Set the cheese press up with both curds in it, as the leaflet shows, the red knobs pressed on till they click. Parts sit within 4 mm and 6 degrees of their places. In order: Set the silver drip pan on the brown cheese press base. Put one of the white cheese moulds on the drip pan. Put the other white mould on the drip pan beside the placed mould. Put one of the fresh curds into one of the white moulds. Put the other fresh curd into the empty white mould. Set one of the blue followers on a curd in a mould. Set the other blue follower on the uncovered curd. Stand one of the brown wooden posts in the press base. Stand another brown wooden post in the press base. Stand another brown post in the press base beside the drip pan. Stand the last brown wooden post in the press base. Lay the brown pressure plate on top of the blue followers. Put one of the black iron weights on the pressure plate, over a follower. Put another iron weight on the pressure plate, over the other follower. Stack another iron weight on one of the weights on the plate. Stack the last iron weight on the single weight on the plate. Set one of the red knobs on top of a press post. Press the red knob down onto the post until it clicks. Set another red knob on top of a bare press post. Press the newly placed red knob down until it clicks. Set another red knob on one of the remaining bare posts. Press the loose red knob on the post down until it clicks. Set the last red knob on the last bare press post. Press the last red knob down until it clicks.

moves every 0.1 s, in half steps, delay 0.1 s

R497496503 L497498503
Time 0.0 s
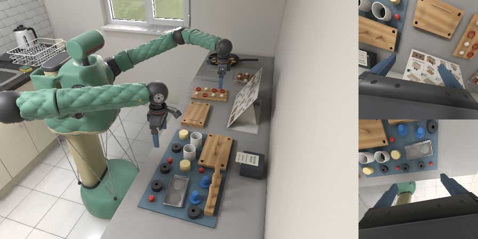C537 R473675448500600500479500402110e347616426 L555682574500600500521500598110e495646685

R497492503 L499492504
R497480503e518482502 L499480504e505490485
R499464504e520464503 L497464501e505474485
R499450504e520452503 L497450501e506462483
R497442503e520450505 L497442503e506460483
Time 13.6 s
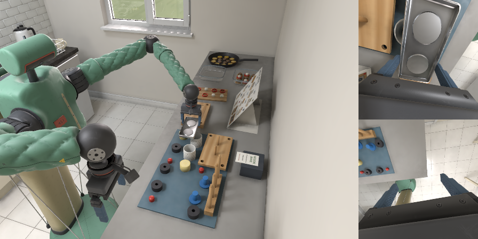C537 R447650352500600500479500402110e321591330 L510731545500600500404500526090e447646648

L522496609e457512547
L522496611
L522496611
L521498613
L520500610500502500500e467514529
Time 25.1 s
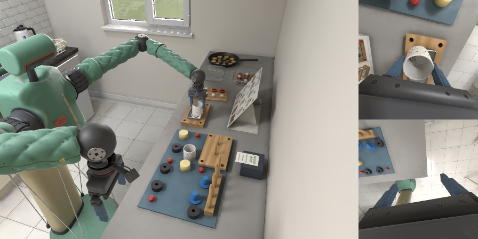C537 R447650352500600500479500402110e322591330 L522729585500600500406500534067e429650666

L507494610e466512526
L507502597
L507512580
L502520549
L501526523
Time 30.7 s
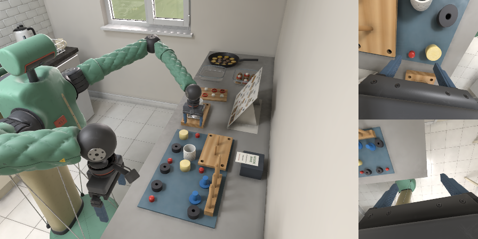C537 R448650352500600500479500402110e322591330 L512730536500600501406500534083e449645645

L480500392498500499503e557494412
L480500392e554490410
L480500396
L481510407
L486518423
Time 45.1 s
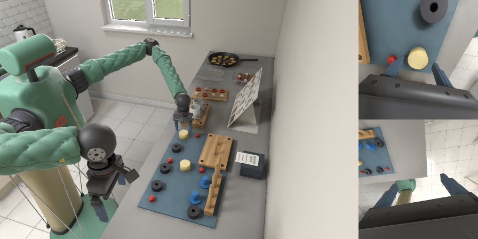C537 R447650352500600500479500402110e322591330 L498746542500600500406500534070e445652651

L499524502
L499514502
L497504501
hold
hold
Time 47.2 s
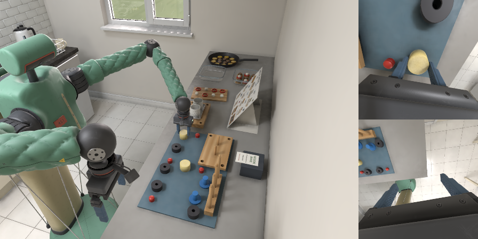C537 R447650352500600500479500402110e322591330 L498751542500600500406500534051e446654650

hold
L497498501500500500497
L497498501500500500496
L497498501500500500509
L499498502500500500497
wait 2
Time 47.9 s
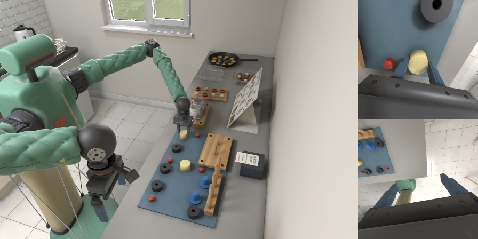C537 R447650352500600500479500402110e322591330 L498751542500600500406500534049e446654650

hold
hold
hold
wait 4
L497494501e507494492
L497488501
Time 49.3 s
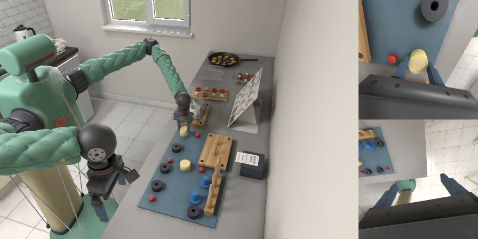C537 R448650352500600500479500402110e322591330 L499743544500600500406500534046e444651652

L531432589e457484540
L536440601e454492542
L537450603e457504538
L539456604e461504533
L538462606e465504528
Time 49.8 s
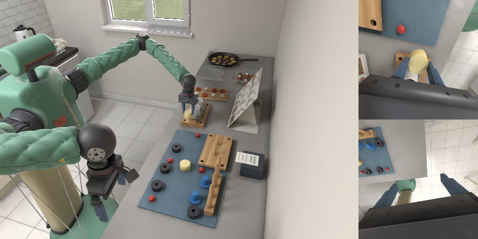C537 R447650352500600500479500402110e322591330 L508726566500600500406500534046e430648665

L537464608e468506525
L537468608e471506522
L537474608e478502516
L538480606
L534494592
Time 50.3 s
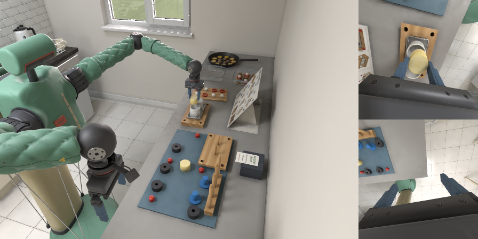C537 R447650352500600500479500402110e322591330 L518718594500600500406500534046e419649673

L527512577
L516526548
L507530522
L501524504
L498510499
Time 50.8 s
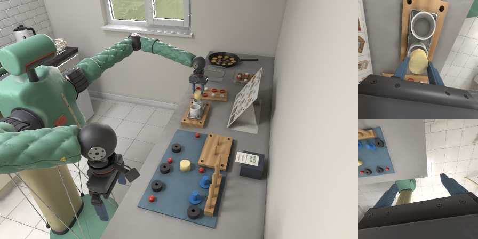C537 R448650353500600500479500402110e322591330 L525722611500600500406500534046e416652676

L496500499
hold
hold
hold
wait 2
L497494497
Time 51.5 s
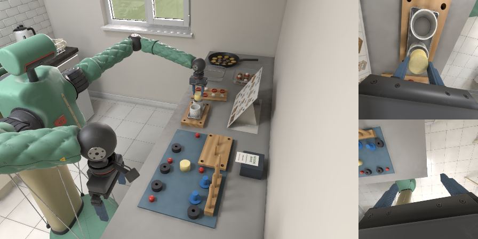C537 R448650352500600500479500402110e322591330 L525724611500600500406500534046e416653676

L497494495
hold
hold
hold
L496500499
L497506501
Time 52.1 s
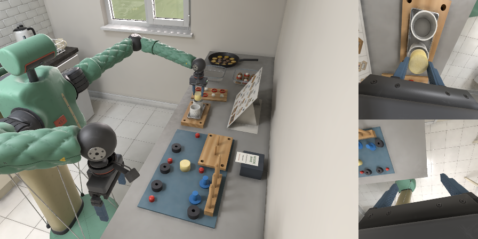C537 R448650352500600500479500402110e322591330 L525724611500600500406500534046e416653676

L497516501
L497524501e516496489
L498532499e519500487
L498532499
L496526499
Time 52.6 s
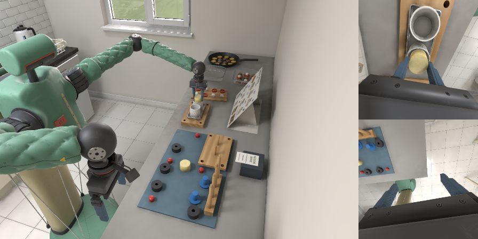C537 R448650352500600500479500402110e322591330 L525731611500600500406500534046e417653675

L496514499
hold
hold
hold
L498496499500500500518
hold
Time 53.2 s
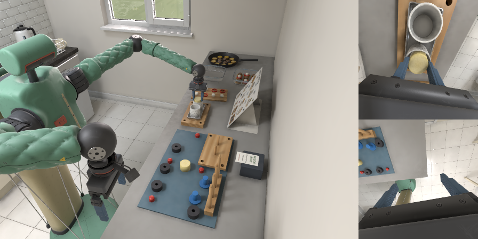C537 R448650352500600500479500402110e322591330 L524734611500600500406500534046e417655675

hold
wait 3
L498494499
L497488497
L497476490
L494466481
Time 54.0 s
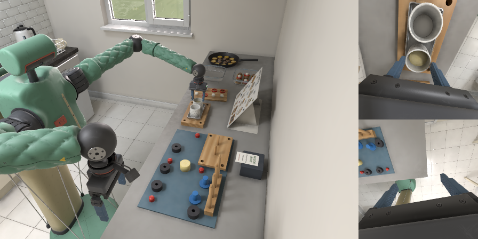C537 R448650352500600500479500402110e322591330 L525733611500600500406500534064e417654675

L489464456
L484468429
L481480405e542480470
L477492393500500500503e551482462
L478500391e555482457
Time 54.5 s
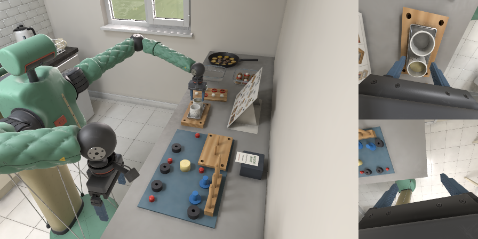C537 R447650352500600500479500402110e322591330 L522727597500600500406500534064e421652672

L476506389e558486452
L476506389e559488450
L476508389e563488443
L477508393
L476508390
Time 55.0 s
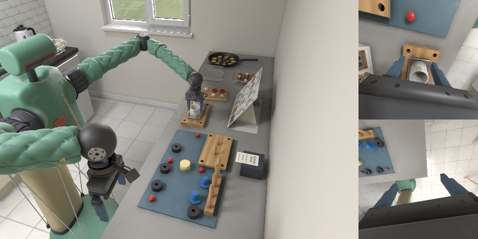C537 R448650352500600500479500402110e322591330 L517729569500600500406500534067e434648662

L476506389
L478508391e564492429
L476508390e564490422
L477506393498500499503e560492423
L478508391e559496419
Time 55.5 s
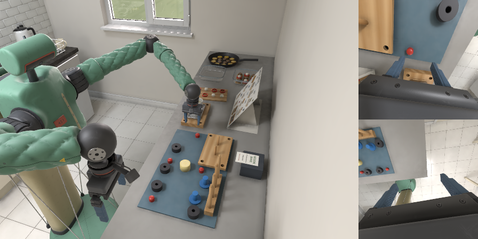C537 R448650352500600500479500402110e322591330 L511731540500600500406500534067e448645646

L478508391
L477508393
L477508393
L477508393e552500402
L476508390
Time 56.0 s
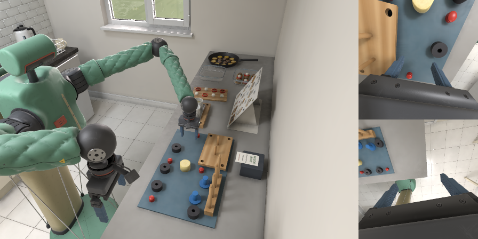C537 R447650352500600500479500402110e322591330 L506734512500600500406500534070e461644626

L477508393
L479512400
L481518407
L483524427500500500503e529514415
L489530452e521518437
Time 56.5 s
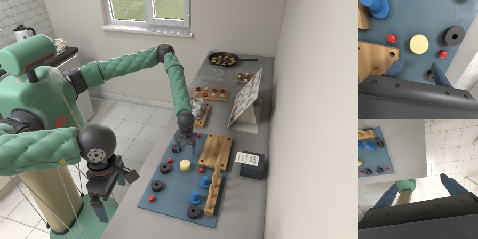C537 R447650352500600500479500402110e322591330 L500738485500600500406500534070e472645603

L494528479
L497522497
L497510501
hold
hold
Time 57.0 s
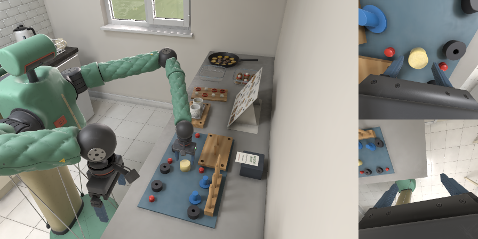C537 R447650352500600500479500402110e322590330 L499744478500600500406500534073e474648595

hold
hold
L499498504
L499498508
hold
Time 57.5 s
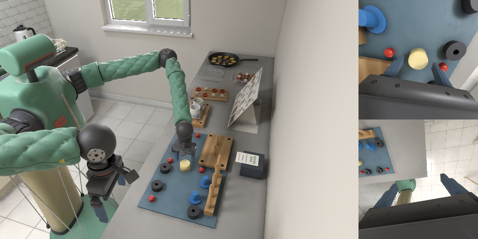C537 R447650352500600500479500402110e322591330 L499745477500600500406500534073e474648595

hold
hold
hold
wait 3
L499502504
L499508502500500500497
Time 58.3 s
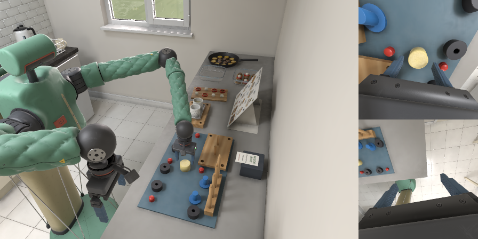C537 R447650352500600500479500402110e322591330 L499745478500600500406500534073e474648596

L497520501
L497526501
L499524504498500499497
L499514504
hold
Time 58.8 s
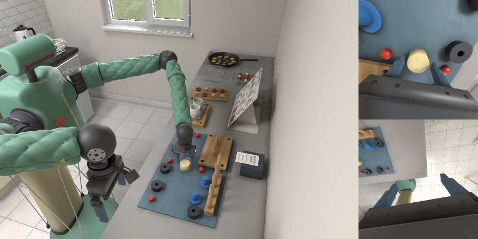C537 R448650352500600500479500402110e322591330 L499750478500600500406500534067e475651595

hold
hold
L499498502500500500497
L499498502500500500496
hold
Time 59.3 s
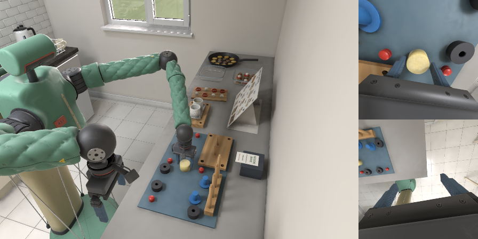C537 R447650352500600500479500402110e322591330 L499751478500600500406500534064e475652595

L497496501500500500497
hold
L499496502500500500497
L499498504
L499498504500500500497
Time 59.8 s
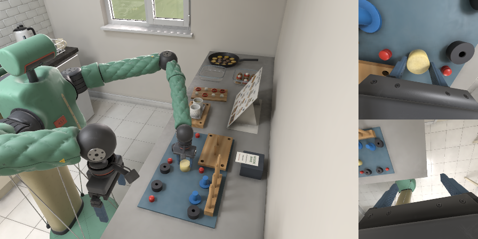C537 R447650352500600500479500402110e322591330 L499751478500600500406500534057e475652595

hold
hold
L497498501500500500497
hold
hold
hold
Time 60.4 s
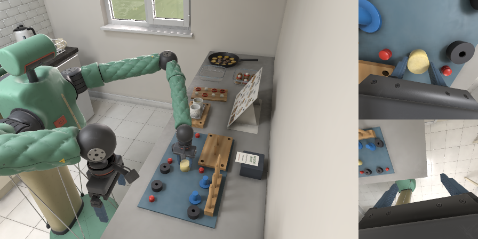C537 R447650352500600500479500402110e322591330 L499751478500600500406500534052e475652595

L499498502500500500497
L499498504500500500496
hold
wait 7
L497494501
L497488501
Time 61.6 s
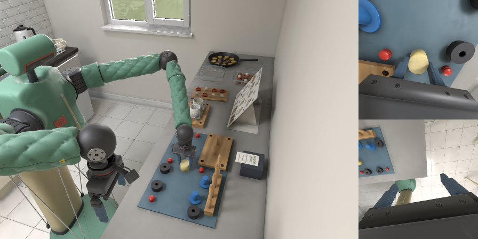C537 R447650352500600500479500402110e322591330 L499751478500600500406500534049e475652595

L498474506
L501462515
L506454540e490482530
L510452569e481480555
L514460596e473482573
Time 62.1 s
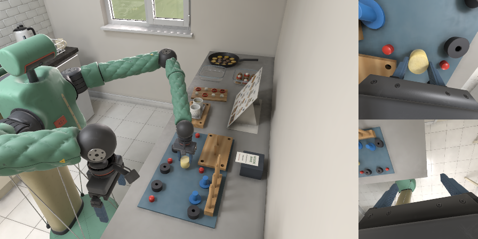C537 R448650352500600500479500402110e322591330 L500744481500600500406500534049e473648599

L517466611
L518470614
L518470616
L520470616e454494586
L518472616e455496578
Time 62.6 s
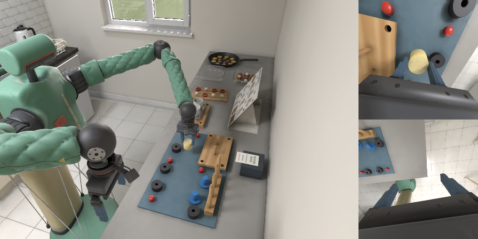C537 R447650352500600500479500402110e322591330 L504736509500600500406500534049e463645623

L518470616e454500575
L517470618e449502576
L517472618e449506569
L520470616e448506565
L520468615e447504562
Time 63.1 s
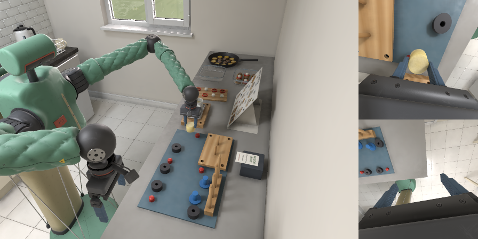C537 R447650352500600500479500402110e322591330 L509729538500600500406500534049e448644646

L518472616e450508555
L518472616e448510554
L518472616e449512550
L517470611e454512543
L517474607e458508537
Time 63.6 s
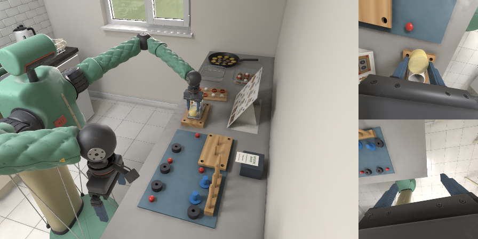C537 R447650352500600500479500402110e322591330 L515722568500600500406500534049e432646663

L515484598e465506528
L514496585
L507512553
L502522524
L499518508
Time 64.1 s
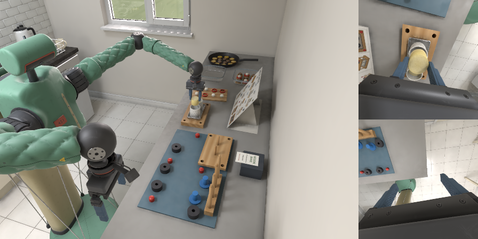C537 R447650352500600500479500402110e322591330 L519721591500600500406500534049e422649671

L497508501501500498500
hold
L496498499
hold
hold
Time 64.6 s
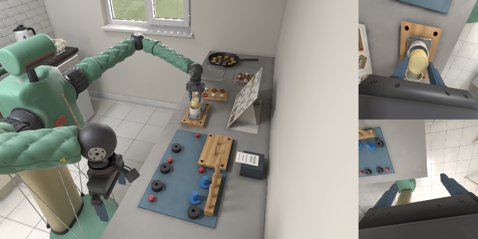C537 R448650352500600500479500402110e322591330 L519724592500600500406500534049e421650672

hold
hold
L499496497
hold
L497496497
hold
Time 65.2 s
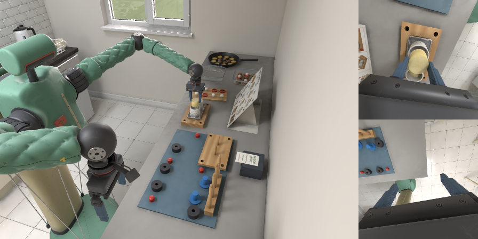C537 R448650352500600500479500402110e322591330 L519724591500600500406500534049e422650672

hold
L498496499
L498498499
L498502499
L498510499
L498520499
L498530499
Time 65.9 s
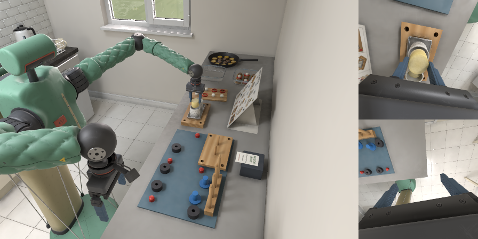C537 R448650352500600500479500402110e322591330 L519725591500600500406500534049e422650671

L498534499
L498532499
L498520499
L498506499
hold
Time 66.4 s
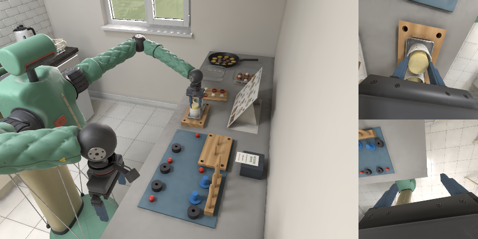C537 R448650352500600500479500402110e322591330 L519734591500600500406500534049e423653671

hold
hold
L498496499500500500515
hold
hold
hold
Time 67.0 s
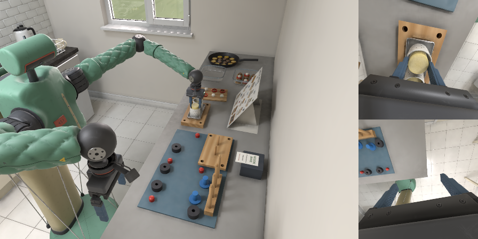C537 R448650352500600500479500402110e322591330 L519734591500600500406500534059e423653671

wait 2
L497494501
L496490499
L496476492
L496464480e518482485
L495460452e532476473
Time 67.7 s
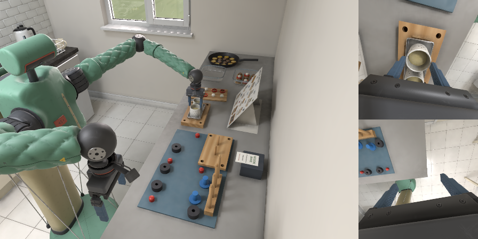C537 R448650352500600500479500402110e322591330 L519732591500600500406500534064e423653671

L494466424500500500497e547478461
L492478400e560478448
L492486387500498500500
L492494385
L491498383500496500500
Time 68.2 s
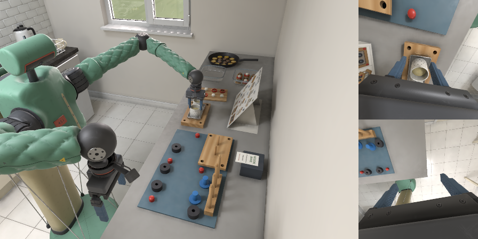C537 R448650352500600500479500402110e322591330 L518726571500600500406500533061e433647662

L490502385e572488423
L490502387498498499500e569486420
L490502387498498499497e565486419
L490502385498496499500
L492502385500496500500
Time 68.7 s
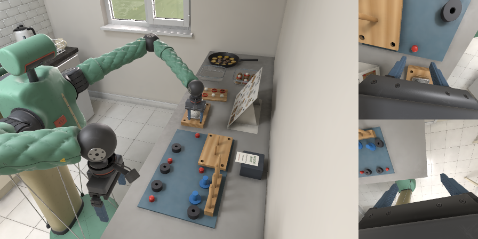C537 R448650352500600500479500402110e322591330 L516726541500600500405500531061e449643645

L492502387
L492502387498498499500e558496403
L492502387498496499497e555496398
L492502387e552498397
L492502387500496500500e549506394
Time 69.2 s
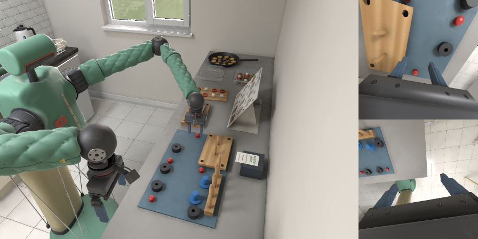C537 R448650352500600500479500402110e322591330 L514728511500600500404500528055e463641623

L492500387e544508395
L493502390498496499500e540512395
L493502390e535506389
L490502391498498499497e531510388
L491500389500498500500
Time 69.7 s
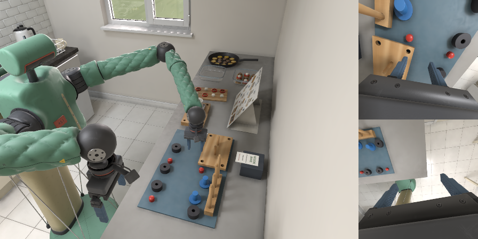C537 R448650352500600500479500402110e322591330 L513729481500600500403500525055e473640597

L490502385500496500497
L492504387
L493504390499498497500
L491506389499498497500e509520381
L492512394e504524381
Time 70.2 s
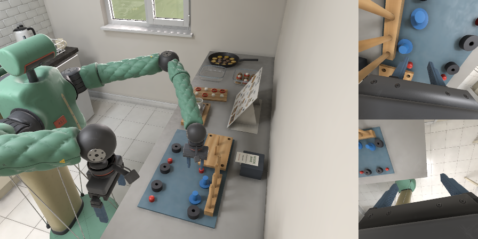C537 R447650352500600500479500402110e322590330 L511730451500600501403499523050e478643570

L492522406498498499500e502532389
L493534420498498499497
L497540453
L497540478
L499524497
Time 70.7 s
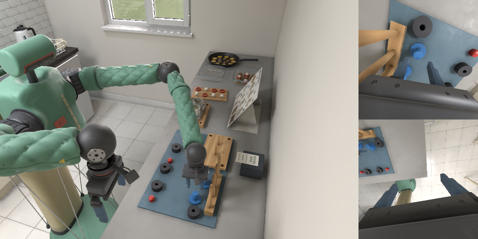C537 R447650352500600500479500402110e322590330 L509739428500600500402500521047e478650547

L499510502
hold
hold
L497498501
hold
